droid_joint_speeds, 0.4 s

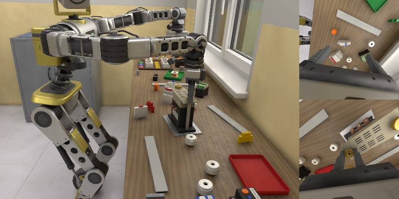R joints 93 32 -91 66 92 -92 37, 564 -221 157, 0 0 -100, 6 100 0, 27. L joints 104 44 -94 83 99 -97 -33, 506 249 225, 0 0 -100, 95 31 0, 110. Torso joints 369. Base. Camera 480 -1080 502, -8 92 -39, 99 10 3

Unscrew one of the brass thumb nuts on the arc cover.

[0.00, 0.01, 0.01, 0.01, -0.01, 0.00, -1.95, 1.00, 0.00, 0.00, 0.00, 0.00, 0.00, 0.00, 0.00, 0.00, -0.002, 0.000, 0.000, 0.000]
